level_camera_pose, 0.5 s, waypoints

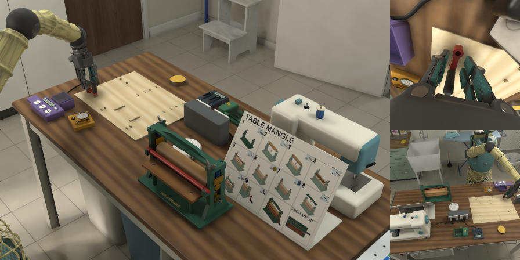R -507 1147 2046, 17 97 -20, 76 1 65, 35. Base. Camera 1204, -1 57 82, 100 1 0
R373787762517597480576501565035 B500500500

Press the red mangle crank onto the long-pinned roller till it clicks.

R373788762517597480576500565035
